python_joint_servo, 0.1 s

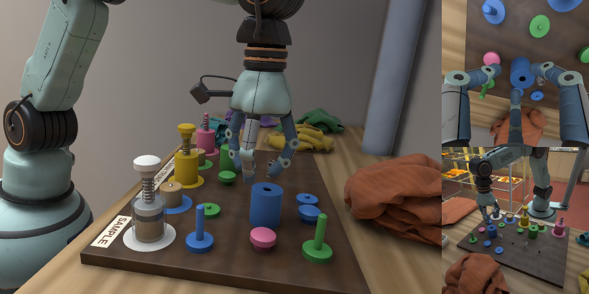R joints 33 16 79 7 76 -103, 436 -261 126, -1 1 -100, 36 93 1, 47, tips 0 -31 146, 28 16 147, -27 16 147. Torso joints 146. Base. Camera 368 -687 297, 3 95 -31, 100 -2 4
arm.servo_j([0.570, 0.286, 1.376, 0.119, 1.323, -1.793])
arm.gripper.move(0.047)
arm.move_thumb(0.000, -0.031, 0.146)
arm.move_index(0.028, 0.016, 0.147)
arm.move_middle(-0.027, 0.016, 0.147)
torso.move(0.146)
base.move(0.000, 0.000, 0.000)

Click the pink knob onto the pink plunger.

arm.servo_j([0.617, 0.374, 1.314, 0.125, 1.294, -1.861])
